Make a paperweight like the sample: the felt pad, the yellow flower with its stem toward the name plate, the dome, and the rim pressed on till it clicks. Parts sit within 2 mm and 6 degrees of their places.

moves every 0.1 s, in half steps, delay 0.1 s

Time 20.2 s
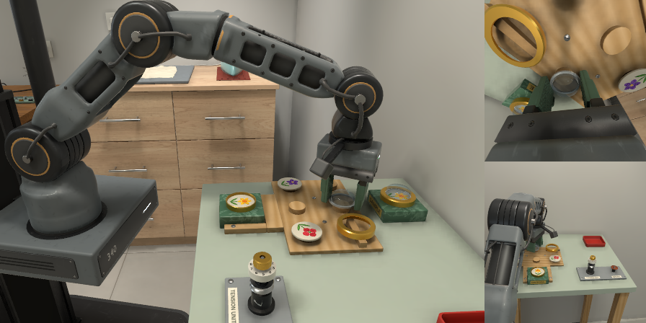C525 R544584386500600500412500547047e463513400

R500480500
R494468499
R483462498
R458472495
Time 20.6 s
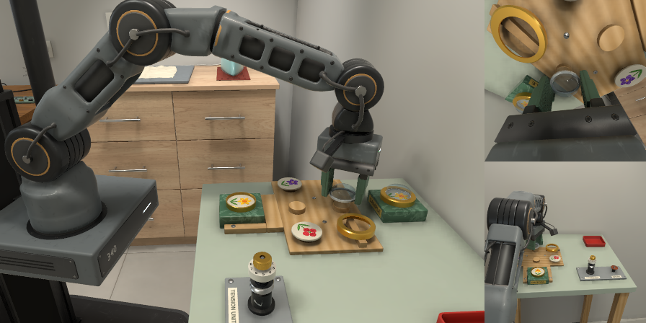C525 R544580386500600500412500547047e462512400

R433486495
R416494493
R406496491
R399498490
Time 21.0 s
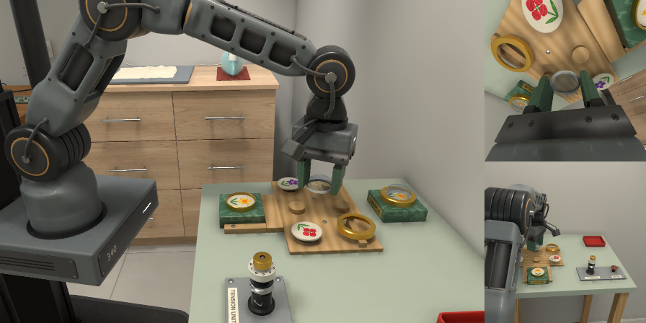C525 R530576385500600500411500547047e451502401

R399500490
R406500491
R414498491
R437500494
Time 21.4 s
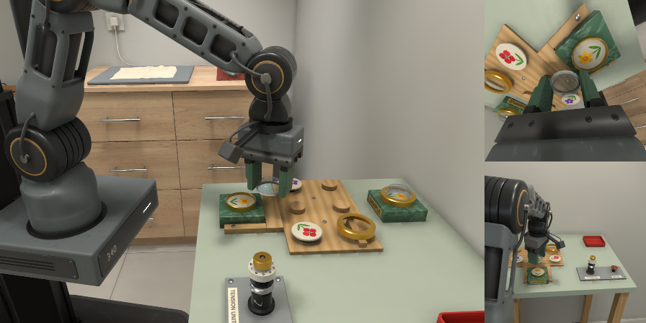C525 R508576383500600500411500547047e433493403

R460500495
R483500498
hold
hold
